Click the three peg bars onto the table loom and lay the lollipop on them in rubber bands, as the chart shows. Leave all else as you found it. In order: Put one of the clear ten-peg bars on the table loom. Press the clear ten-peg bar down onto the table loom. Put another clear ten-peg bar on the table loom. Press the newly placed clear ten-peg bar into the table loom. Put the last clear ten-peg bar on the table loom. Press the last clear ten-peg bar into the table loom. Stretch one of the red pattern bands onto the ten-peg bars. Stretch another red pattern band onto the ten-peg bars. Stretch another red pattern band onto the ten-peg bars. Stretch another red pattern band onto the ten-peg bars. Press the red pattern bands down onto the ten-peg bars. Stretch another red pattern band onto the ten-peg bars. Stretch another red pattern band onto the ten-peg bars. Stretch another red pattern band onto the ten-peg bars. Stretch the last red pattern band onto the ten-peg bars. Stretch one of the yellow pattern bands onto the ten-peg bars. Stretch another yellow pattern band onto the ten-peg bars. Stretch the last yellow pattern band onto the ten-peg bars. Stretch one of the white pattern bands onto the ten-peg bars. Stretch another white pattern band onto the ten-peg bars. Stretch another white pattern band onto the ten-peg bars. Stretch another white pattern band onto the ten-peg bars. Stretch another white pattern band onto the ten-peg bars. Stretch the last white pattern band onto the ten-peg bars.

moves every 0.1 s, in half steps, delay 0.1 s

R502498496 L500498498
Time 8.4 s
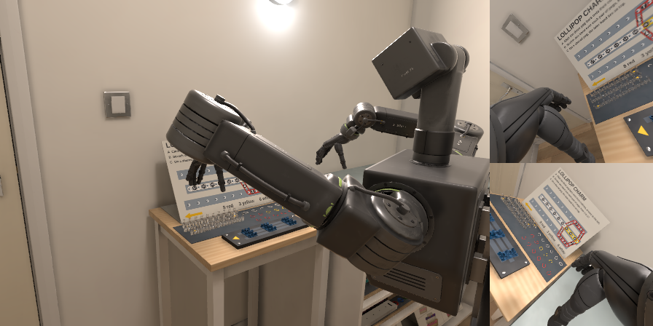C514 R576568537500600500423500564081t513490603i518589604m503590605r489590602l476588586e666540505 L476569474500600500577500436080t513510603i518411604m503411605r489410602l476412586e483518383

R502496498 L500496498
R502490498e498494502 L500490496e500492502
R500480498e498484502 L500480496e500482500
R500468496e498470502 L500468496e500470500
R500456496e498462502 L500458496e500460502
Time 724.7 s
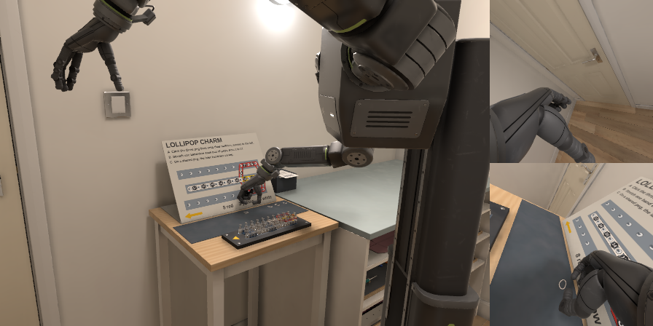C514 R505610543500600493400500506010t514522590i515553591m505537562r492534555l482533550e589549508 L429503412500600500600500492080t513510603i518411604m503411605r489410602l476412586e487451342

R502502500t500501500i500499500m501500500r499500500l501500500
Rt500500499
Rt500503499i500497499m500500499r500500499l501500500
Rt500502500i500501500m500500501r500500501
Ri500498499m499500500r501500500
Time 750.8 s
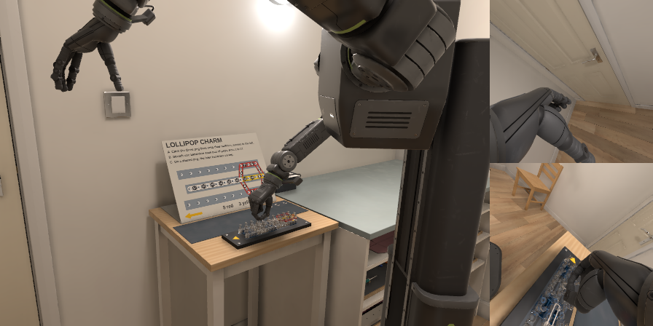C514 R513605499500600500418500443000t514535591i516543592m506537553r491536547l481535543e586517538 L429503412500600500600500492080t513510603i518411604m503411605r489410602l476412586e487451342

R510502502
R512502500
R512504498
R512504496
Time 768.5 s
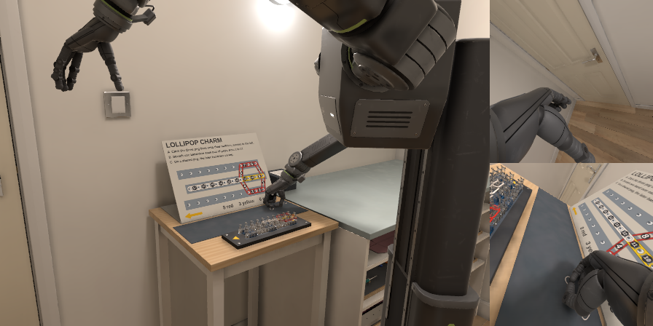C514 R529617554500600493400500499000t515533589i516548590m505537559r492534552l483533548e598527524 L429503412500600500600500492080t513510603i518411604m503411605r489410602l476412586e487451342

R502502498500500500500i500501501
R502500498t500499501r500500501l500500501
Rm500500501
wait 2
Rt500505500i500495500
hold
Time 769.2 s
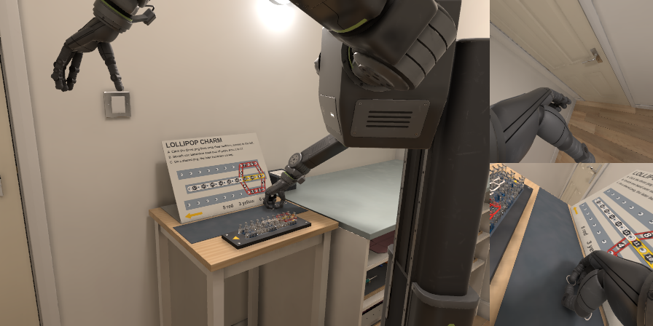C514 R529618554500600493400500498000t514530590i516549591m505536562r492534555l482533550e598528524 L429503412500600500600500492080t513510603i518411604m503411605r489410602l476412586e487451342

hold
Rt500504500i501495500
hold
Rt500504500i501495499
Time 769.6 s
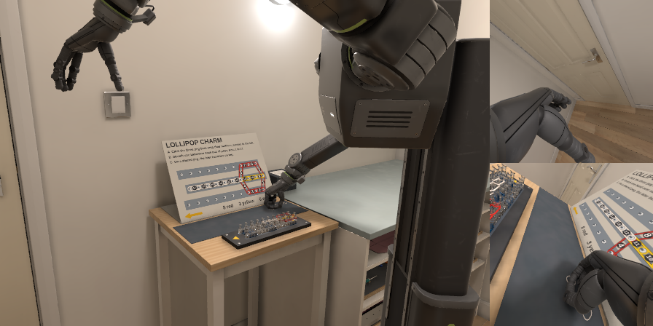C514 R528618554500600493400499498000t514535591i516544592m505536563r492534555l482533550e598528524 L429503412500600500600500492080t513510603i518411604m503411605r489410602l476412586e487451342

Rt500505499i500495498
Rt500503499i500499499
Rt501503498i501496498m500500499l500500499
Rt501505496i501494496m500500497r500500498l500500498
Rt501505497l501500498
Rm500500497r500500497l501500498
Rm500500497l501500498
Rr500500498l500500498
Rm500500497r500500498l500500498
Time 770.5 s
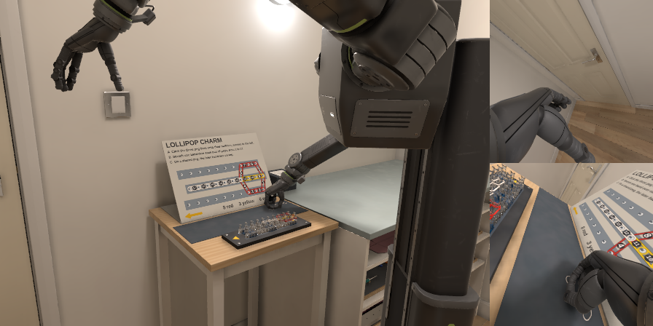C514 R528618554500600493400500498000t514535591i516544592m505537558r492533552l483533547e598528524 L429503412500600500600500492080t513510603i518411604m503411605r489410602l476412586e487451342

Rr500500498l500500498
Rm500500498r500500498l500501498
R506496498m500501498r500501498
R508490498
R510486498l500501499
R508484498r499501499
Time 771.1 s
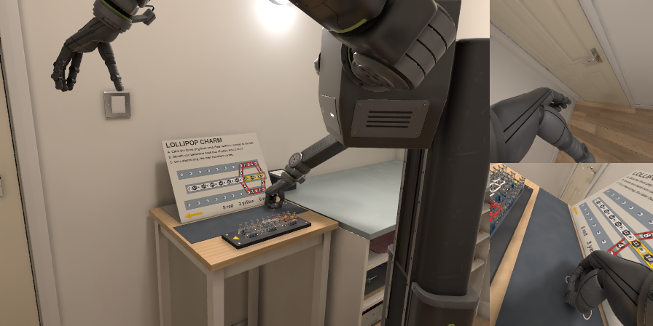C514 R529618554500600493400500498000t514535591i516544592m506537555r492534549l482534545e598528524 L429503412500600500600500492080t513510603i518411604m503411605r489410602l476412586e487451342

R500484498
R492488498
R488492498r500501499
R486494498
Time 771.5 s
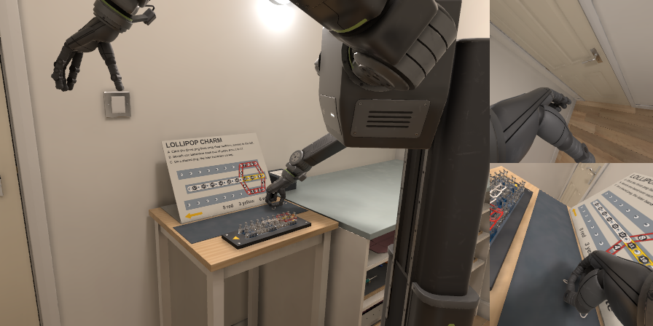C514 R529615554500600493400500498000t514535591i516544592m506538554r491535548l482534544e599526525 L429503412500600500600500492080t513510603i518411604m503411605r489410602l476412586e487451342

R490500498
R496504498
hold
hold
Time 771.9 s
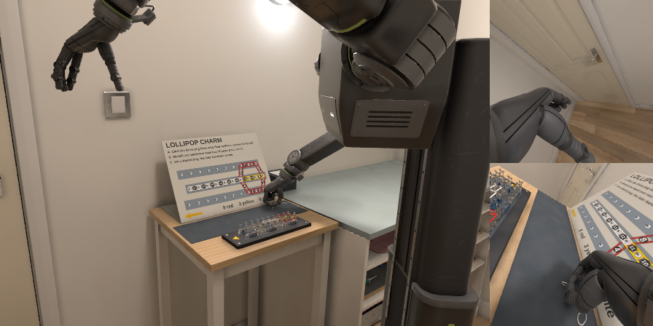C514 R527615554500600493400500498000t514535591i516544592m506538554r491536548l482534544e598526526 L429503412500600500600500492080t513510603i518411604m503411605r489410602l476412586e487451342

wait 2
Rt501503498i501497498m500500501r500500501l500500501
Rt501499499i500501499m500499503r500500503
Rt501497499i500503499m500499507r500498507l500499504
Rt500496500i499504500l500499503
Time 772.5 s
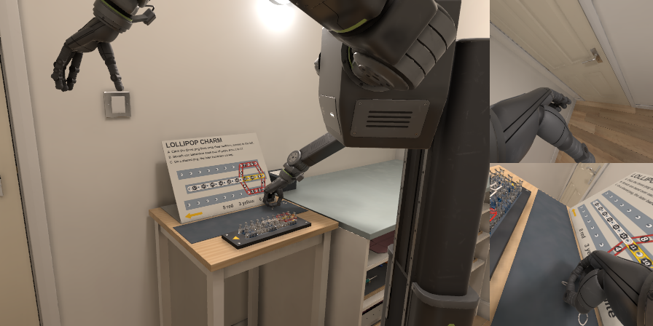C514 R527616554500600493400500498000t514535590i516544592m506537556r492535550l482534545e598527525 L429503412500600500600500492080t513510603i518411604m503411605r489410602l476412586e487451342

Rm500500505r500499504
Rr500500502l500500501
Rl500500501
hold
Rl500500501
Rl501500501
Rl501499502
Rl501500501
Rt500505500i501495500l500500501
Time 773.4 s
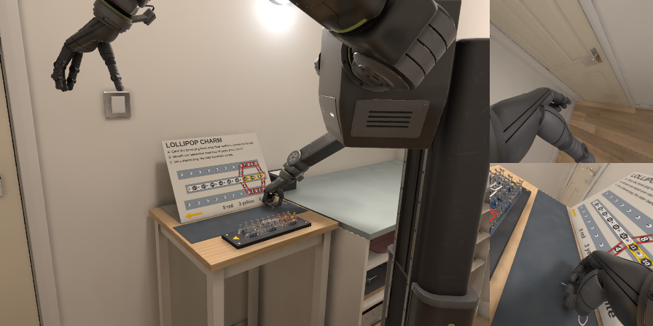C514 R527615554500600493400500498000t514531591i515548592m506536562r492534556l482533549e598527525 L429503412500600500600500492080t513510603i518411604m503411605r489410602l476412586e487451342

hold
Rt500505500i501495499
Rt500505499i500495498
Rt500505499i500495498
Rt501505499i501495498
Rt501503498i501497498
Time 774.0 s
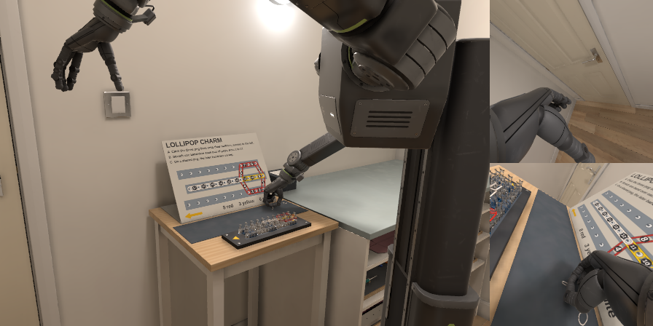C514 R527615554500600493400500498000t514536592i516544593m506536562r492534556l482533550e598527525 L429503412500600500600500492080t513510603i518411604m503411605r489410602l476412586e487451342

Rt501506496i501494496m500500498r500500498l500500499
Rt501508495i501492495m500500497l501500498
R502494500r500500497
R502488500m500500497l501500498
R500480498m500500497r500500498l500500498
R500474498r500500498l500500498
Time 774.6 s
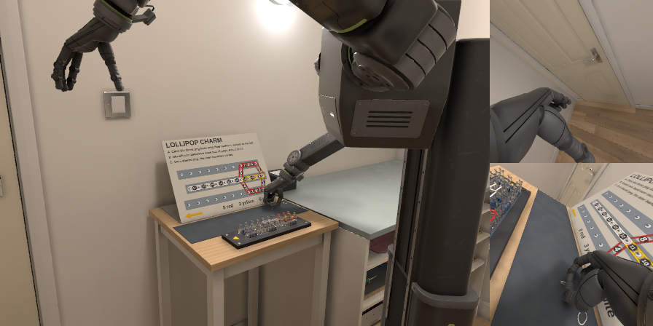C514 R527615554500600493400500498000t517535592i520543593m506537559r492534553l483533548e598526526 L429503412500600500600500492080t513510603i518411604m503411605r489410602l476412586e487451342

R502472498i497494495m500500497r500500498l500500498
R502472498r500500498
R502476498m500500497r500500498l500501498
R502484498r500500498
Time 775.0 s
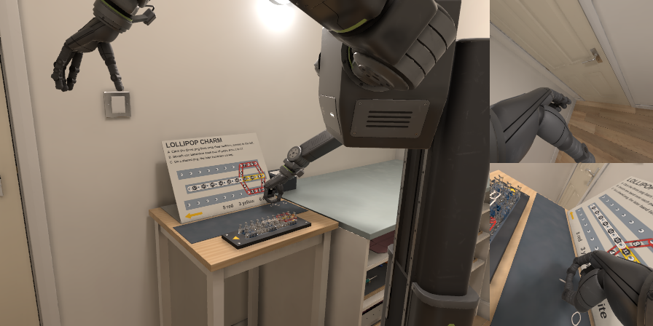C514 R527611554500600493400500498000t517535592i520543592m506537556r492534551l482533546e600523527 L429503412500600500600500492080t513510603i518411604m503411605r489410602l476412586e487451342

R502490498r500501498l500501498
Rm500501499
Rm500501499r500501499
Rr500501499l500501499
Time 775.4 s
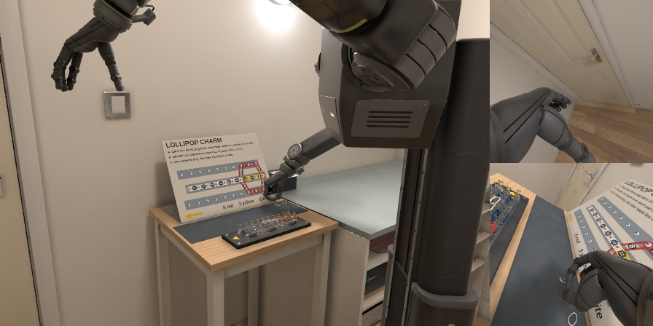C514 R527609554500600493400500498000t517535592i519543592m506537554r492534548l482534544e600521527 L429503412500600500600500492080t513510603i518411604m503411605r489410602l476412586e487451342

hold
hold
Rr499501499
hold
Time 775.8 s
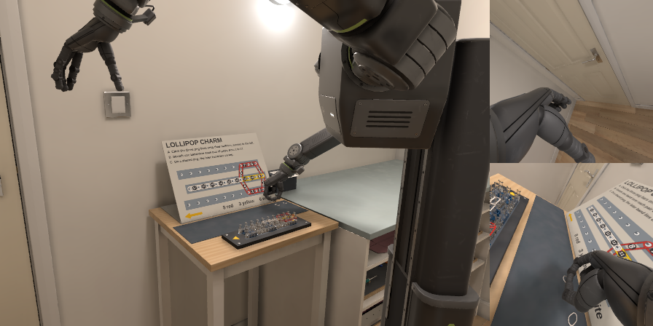C514 R527609554500600493400500498000t517535592i519543592m506538553r492535548l482535543e600521527 L429503412500600500600500492080t513510603i518411604m503411605r489410602l476412586e487451342

hold
hold
R496506498
R492516498
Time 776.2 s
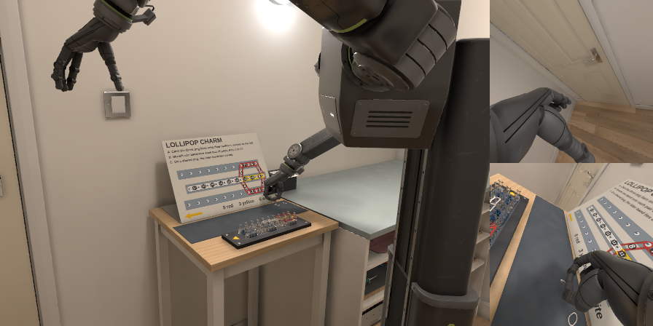C514 R527609554500600493400500498000t517535592i519543592m506538553r491536547l482535543e600521527 L429503412500600500600500492080t513510603i518411604m503411605r489410602l476412586e487451342

R488522498
R490524498
R496520498
R506518498
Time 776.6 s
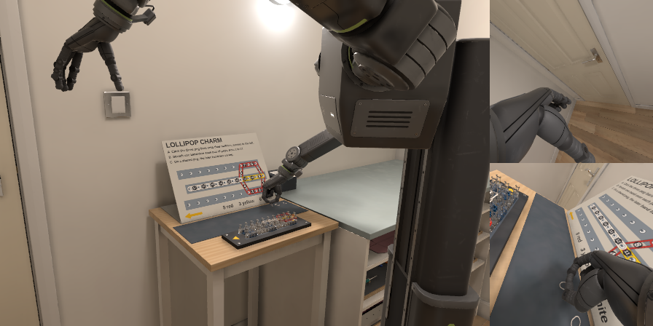C514 R526612554500600493400500498000t517535592i519543592m506538553r491536547l482535543e598524527 L429503412500600500600500492080t513510603i518411604m503411605r489410602l476412586e487451342

R512514498
R516512498
R514510498
R514510498
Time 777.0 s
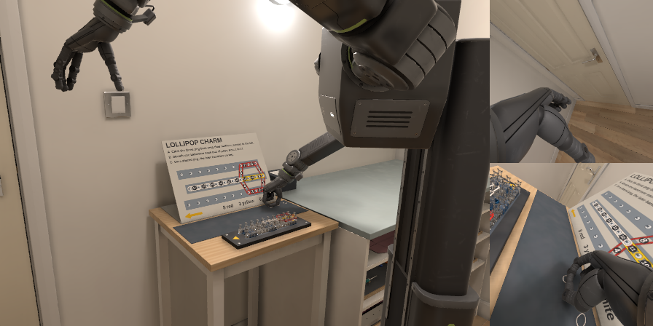C514 R527615554500600493400500498000t517535592i519543592m506538553r491536547l482535543e598527525 L429503412500600500600500492080t513510603i518411604m503411605r489410602l476412586e487451342

hold
hold
hold
hold
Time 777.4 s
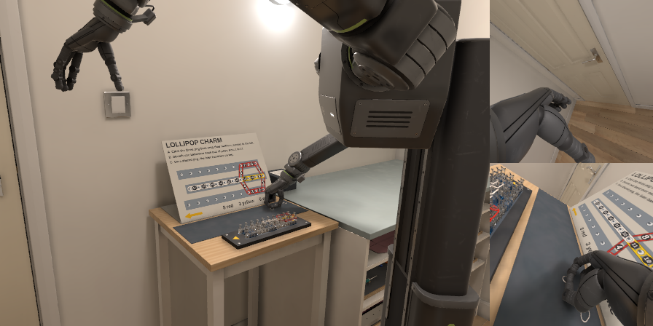C514 R528617554500600493400500498000t517535592i519543592m506538553r491536547l482535543e598528524 L429503412500600500600500492080t513510603i518411604m503411605r489410602l476412586e487451342

Rt499508495i498494496
Rt499503497i498497497m500500502r500500501l501499502
Rt498496498i496505499m500500505r500499503l501497503
Rt498492499i496509499m500499509r501498507l500499505
Rt499491500i497509500m500499507r500499505l500499503
Rl500500502
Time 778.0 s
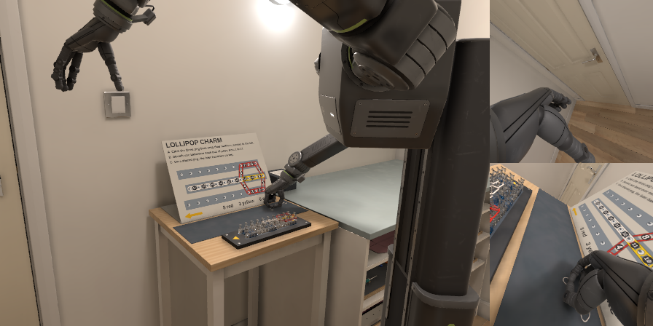C514 R528617554500600493400500498000t515533590i516547591m506537558r491535550l482533546e598528524 L429503412500600500600500492080t513510603i518411604m503411605r489410602l476412586e487451342

Rt500497500m499500502r500500502l500500501
Rl500500501
Rr500500502l500500501
Rl500500501
Rr500500501
R502496500l501500501
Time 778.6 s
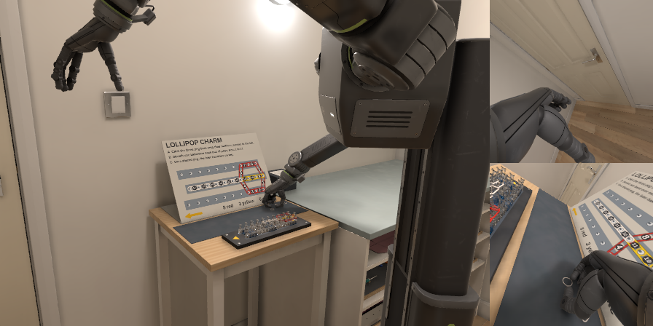C514 R528617554500600493400500498006t514526590i515553592m505536562r492534555l482533548e598528524 L429503412500600500600500492080t513510603i518411604m503411605r489410602l476412586e487451342

hold
R502492498
R502490498
R502484498l500499501
R500478498
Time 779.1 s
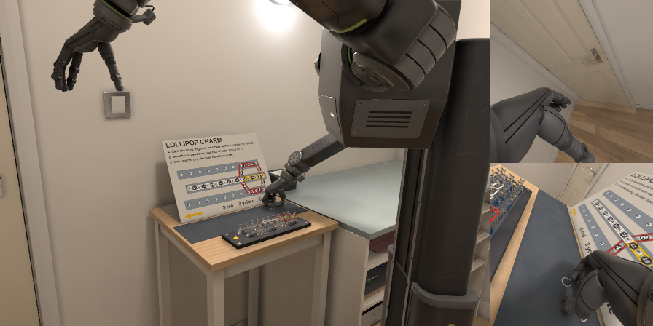C514 R528616554500600493400500498006t514526590i515553592m505536562r492534555l482533549e599527524 L429503412500600500600500492080t513510603i518411604m503411605r489410602l476412586e487451342

R502474498
R502474498e508474512
R506480502
R508488504
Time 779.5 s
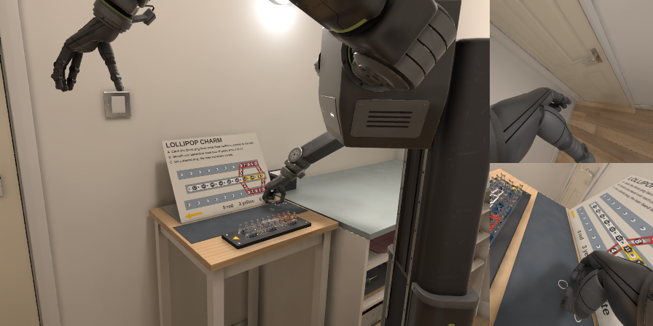C514 R528612554500600493400500498006t514526590i515553592m505536562r492534555l482532550e600524526 L429503412500600500600500492080t513510603i518411604m503411605r489410602l476412586e487451342

hold
hold
hold
hold
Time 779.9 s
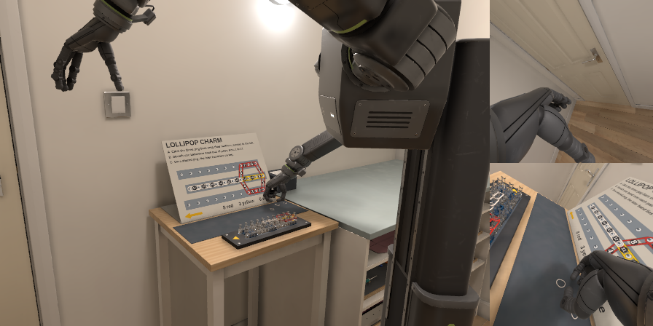C514 R529611554500600493400500498006t514526590i515553592m505536562r492534555l482532550e601523526 L429503412500600500600500492080t513510603i518411604m503411605r489410602l476412586e487451342

R502498498
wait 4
R502500498500498500500t500503500i500496500
R502500498500492500500t500501499i500498499
R500502498500482500500t501504498i501496498m500500498r500500498l500501498
R500502496500472500500t500502500i500498500m501500500r500499500l500501500
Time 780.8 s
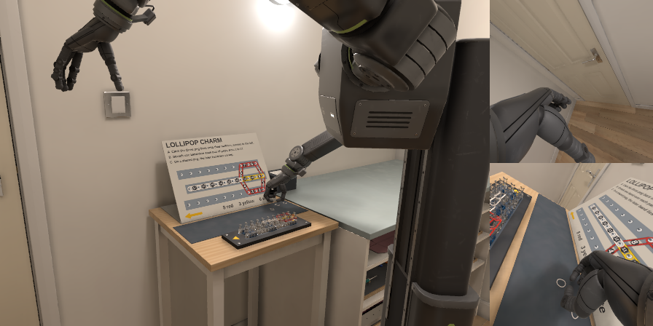C514 R529611554500600493400500496003t514528590i515551591m505536562r492534555l482532550e600523526 L429503412500600500600500492080t513510603i518411604m503411605r489410602l476412586e487451342

R500502496500464500500t500501500i500498500r500500499
R500504496500460500500t500501499i500497499m500500498r500500498l500500498
R498504496500460500500t500499500i500499500m500500501r500500501l501500500
R500506496500464498500t500501499i500498499m499500500r500500501
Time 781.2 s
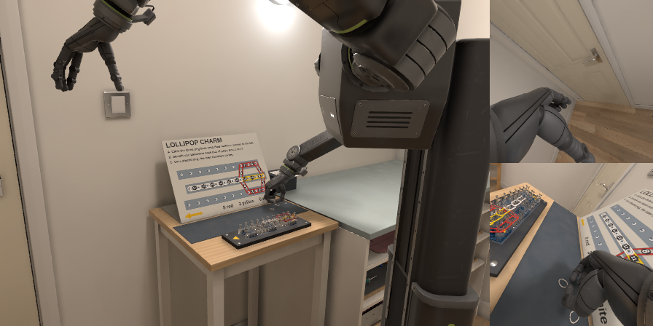C514 R529612554501600493403500476000t514530589i515548591m505536561r492534554l482533549e597526526 L429503412500600500600500492080t513510603i518411604m503411605r489410602l476412586e487451342

R500506496502470498500t500500501i500501501m500500502r500500502l500500502
R500510496502476500500
R500516498
R502522496500492500500t500500501
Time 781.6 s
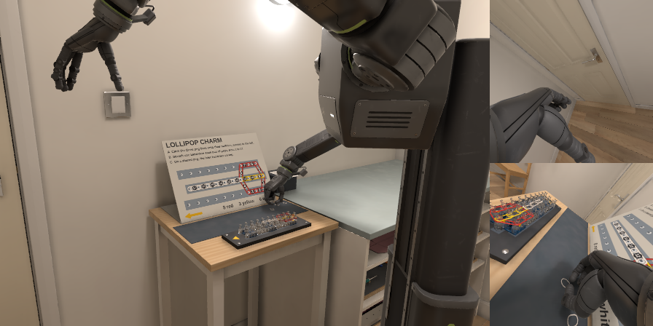C514 R529614554503600494408500460000t515530590i516548591m505536562r492534555l482533550e593528528 L429503412500600500600500492080t513510603i518411604m503411605r489410602l476412586e487451342

R502522498
R502518498
R502512498
hold
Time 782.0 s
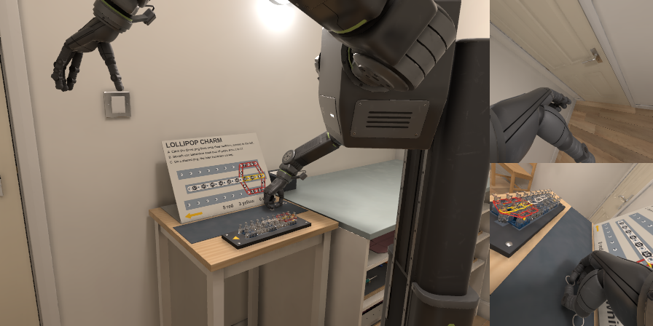C514 R529617554503600494409500458000t515530591i516549591m505536563r492534555l482533550e591530527 L429503412500600500600500492080t513510603i518411604m503411605r489410602l476412586e487451342

hold
hold
Rt500505500i500495500
hold
hold
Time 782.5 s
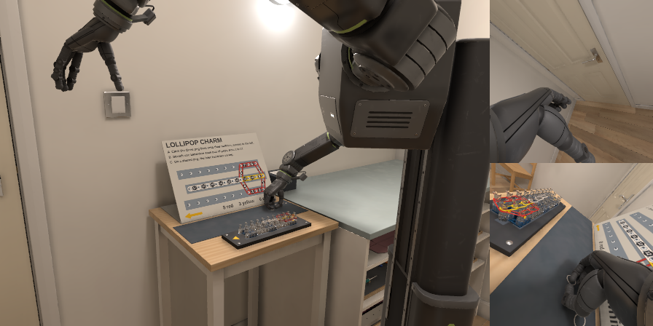C514 R529618554503600494409500458000t515530590i515548592m505536563r492534555l482533550e590531527 L429503412500600500600500492080t513510603i518411604m503411605r489410602l476412586e487451342

Rt500504500i501496500
Ri501496499
Rt500504500i501495499
Rt500504500
Rt500503499i500499499
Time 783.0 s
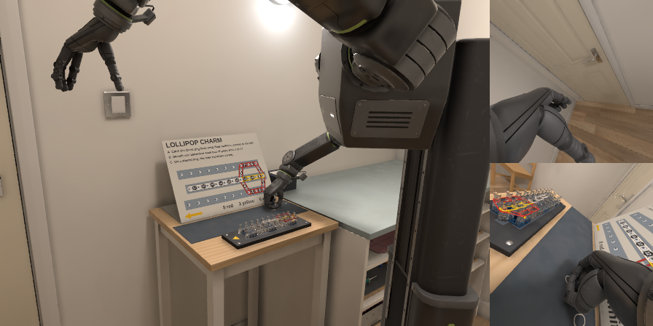C514 R529618554503600494409500458000t515535591i516544592m505536563r492534555l482533550e590531527 L429503412500600500600500492080t513510603i518411604m503411605r489410602l476412586e487451342

Rt500503498i500496498m500500499r500500499l501500499
Rt501505496i501494496m500500497r500500498l501500498
Rt501505497
Rm500500497r500500497l500500498
Rm500500497l500500498
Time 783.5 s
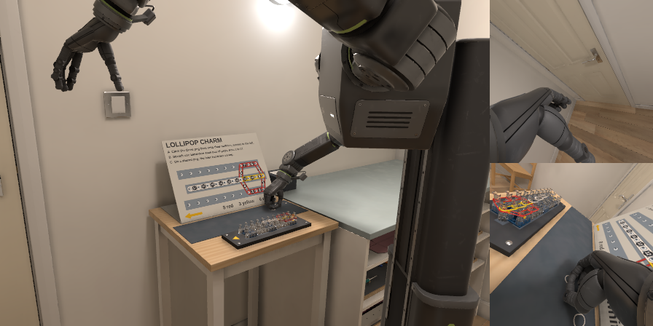C514 R529618554503600494409500458000t515535591i517543592m505536560r492534553l482533548e590531527 L429503412500600500600500492080t513510603i518411604m503411605r489410602l476412586e487451342

Rr500500498l500500498
Rm500500497r500500498l500500498
Rr500500498
R502498498m500500498r500500498l500500498
R502496498m500501498r500501498l500501498
R500490498
R498486496
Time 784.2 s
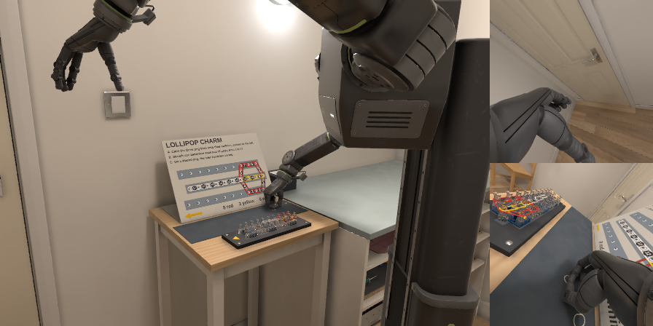C514 R529618554503600494409500458000t515535591i517543592m505537555r492534550l482534545e590531527 L429503412500600500600500492080t513510603i518411604m503411605r489410602l476412586e487451342

R494484494r500501499
R492486494
R490488492e498490508
R490492492e496492508
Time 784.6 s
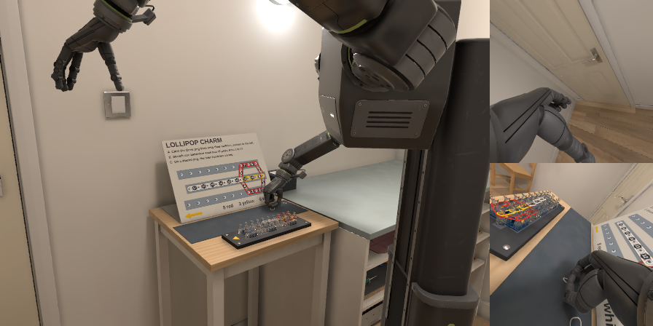C514 R528616553503600494409500458000t515535591i517543592m505537554r492535548l482534544e591530528 L429503412500600500600500492080t513510603i518411604m503411605r489410602l476412586e487451342

R490494492
R492500494
R496504496
hold
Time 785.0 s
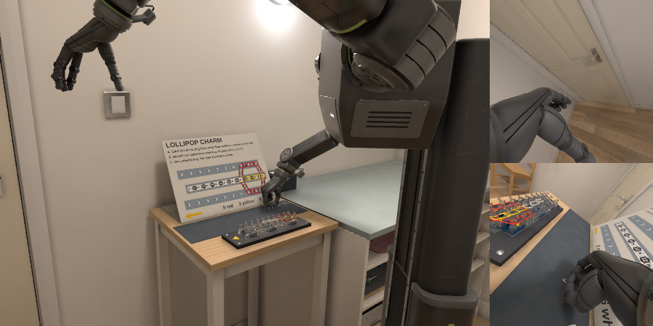C514 R526615552503600494409500458000t515535591i517543592m505537554r492535548l482534544e591529529 L429503412500600500600500492080t513510603i518411604m503411605r489410602l476412586e487451342

hold
hold
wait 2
Rt500503498i500497498m500500502r500500501l500500501
Rt500499499i499501499m500500505r500499505l501498502
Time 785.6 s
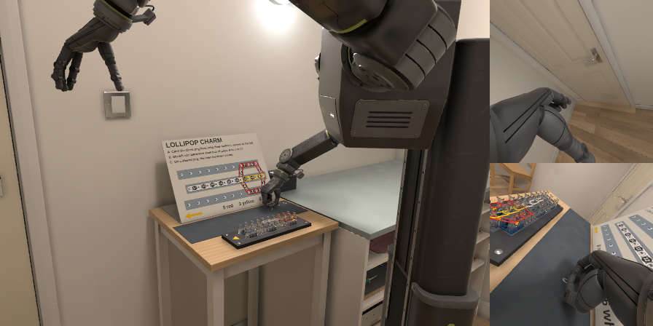C514 R526616552503600494409500458000t515535591i517543592m505537554r492535548l482534544e590529529 L429503412500600500600500492080t513510603i518411604m503411605r489410602l476412586e487451342

Rt500497499i499504499l500499504
Rt500496500i499504500m500500505l500499503
Rt500497500m500499504
Rr500500502l500500501
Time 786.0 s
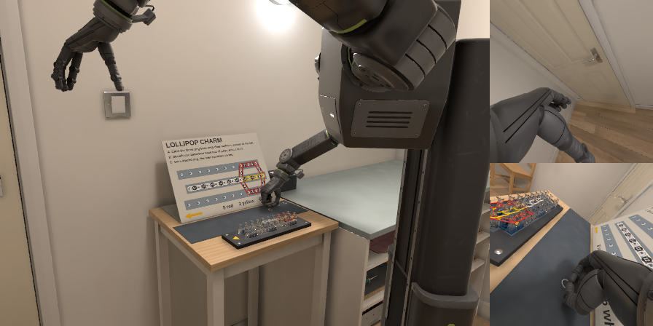C514 R526616552503600494409500458000t515532590i516547591m505537560r492534553l482533548e590529529 L429503412500600500600500492080t513510603i518411604m503411605r489410602l476412586e487451342

Rl500500501
hold
Rr500500501l500500501
Rl501500502
hold
Ri500499500
Rt500505500i501495499
hold
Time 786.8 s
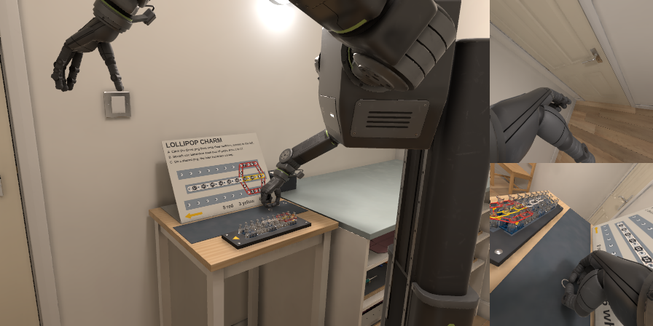C514 R526616552503600494409500458000t515531590i516547592m506536562r492534555l482533550e590529529 L429503412500600500600500492080t513510603i518411604m503411605r489410602l476412586e487451342

hold
Rt500500499i500499500
Rt500502499i500497499m500500498r500500498l500500498
Rt500502498
Rm500500497r500500497l500500498
Rl500500498
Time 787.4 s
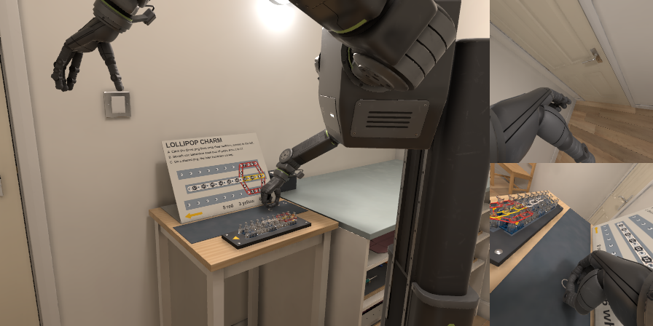C514 R526616552503600494409500458000t514534590i516543592m506536560r492534554l482533549e590529529 L429503412500600500600500492080t513510603i518411604m503411605r489410602l476412586e487451342

Rm500500498r499500498
R502494498m500500498r499501498
R502488498l500501499
R502480498r500501499
R502474498
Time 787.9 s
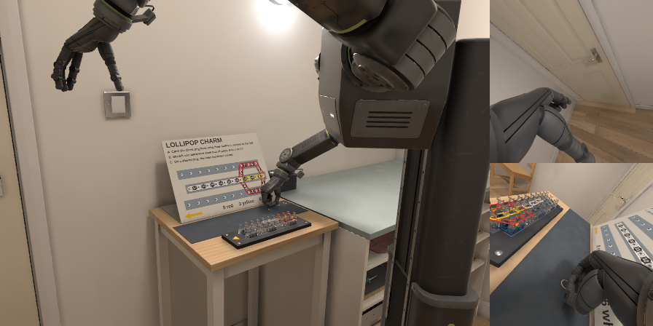C514 R526615552503600494409500458000t514534590i516543592m506536558r491535551l482534547e591529529 L429503412500600500600500492080t513510603i518411604m503411605r489410602l476412586e487451342

R500470500
R500470498
R500476498
R502484498
